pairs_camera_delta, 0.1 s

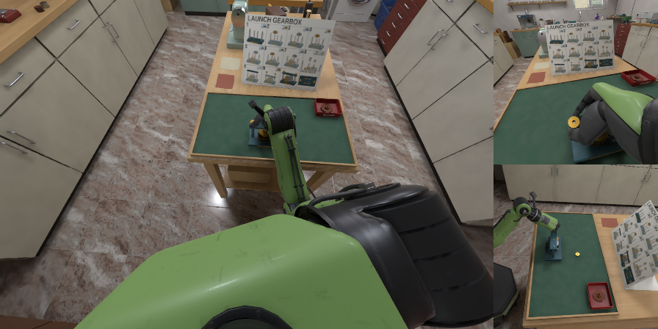R 29 -171 662, -53 17 83, 51 -71 48, 12, tips 13 28 123, 16 66 125, 7 43 72, -10 41 63. Base. Camera 639, 0 -45 -89

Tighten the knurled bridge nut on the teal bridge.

position x=+0 y=+0 z=+0 rotation rx=-0.1 ry=+0.0 rz=-0.1 grip=+1 thumb thumb_x=+0 thumb_y=+0 thumb_z=+0 index index_x=+0 index_y=+0 index_z=+0 middle middle_x=+0 middle_y=+0 middle_z=+1 ring ring_x=+0 ring_y=+0 ring_z=+0 | base forward=+0 left=+0 turn_left=+0.0
